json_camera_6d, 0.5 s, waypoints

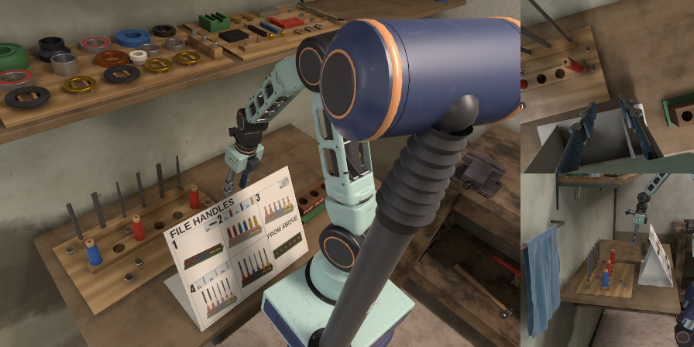R -77 44 1128, -20 65 73, 72 -41 56, 49. Base. Camera 942, 9 -75 -65
{"arm": {"position": [-0.077, 0.044, 1.128], "rotation": [-0.663, -0.640, 0.387, 0.721, -0.407, 0.561], "gripper": 0.049}, "base": [0.000, 0.000, 0.000]}

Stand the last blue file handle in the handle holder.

{"arm": {"position": [-0.232, 0.113, 1.025], "rotation": [-0.664, -0.641, 0.385, 0.720, -0.407, 0.563], "gripper": 0.049}, "base": [0.000, 0.000, 0.000]}
